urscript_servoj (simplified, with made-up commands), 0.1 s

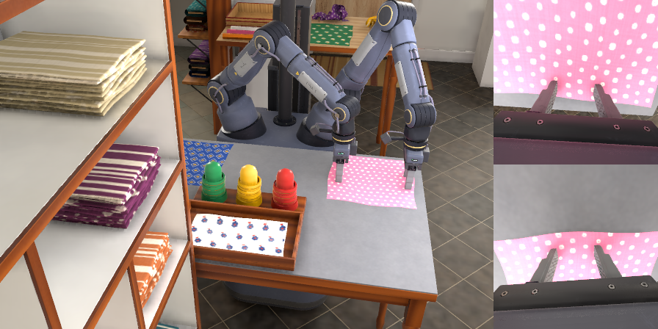R joints -60 61 -4 76 -8 60 153, 332 228 13, 0 0 -100, -100 0 0, 56. L joints 30 12 -6 111 -21 47 -113, 331 436 13, 0 0 -100, -100 0 0, 56. Torso joints 399. Base. Camera 1716 233 940, -82 -18 -55, -21 98 -2
right: servoj([-1.0553, 1.0696, -0.0757, 1.3229, -0.1348, 1.0487, 2.6645])
right: rq_move(125)
left: servoj([0.5227, 0.2054, -0.1031, 1.9391, -0.3596, 0.8223, -1.9692])
left: rq_move(125)
set_torso([0.399])
set_base([0.000, 0.000, 0.0000])

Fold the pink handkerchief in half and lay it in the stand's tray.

right: servoj([-1.0537, 1.0736, -0.0759, 1.3224, -0.1346, 1.0464, 2.6634])
right: rq_move(149)
left: servoj([0.5195, 0.2134, -0.1052, 1.9375, -0.3685, 0.8237, -1.9600])
left: rq_move(148)
set_base([0.000, 0.000, 0.0003])
